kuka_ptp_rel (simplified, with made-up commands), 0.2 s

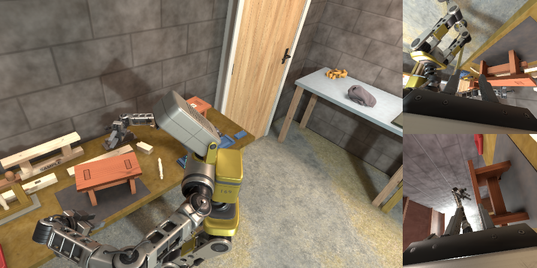R joints 57 47 -57 59 -22 83 -5, 524 -208 166, 1 100 0, 0 0 -100, 36. L joints 117 59 -121 84 -30 91 80, 409 254 202, -34 -64 -69, 88 -48 1, 42. Torso joints 355. Base. Camera 50 751 1084, 1 -77 -63, -99 -8 8

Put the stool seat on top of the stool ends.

R: PTP_REL {A1 0.09, A2 0.06, A3 0.06, A4 -0.31, A5 0.00, A6 0.35, A7 0.03}
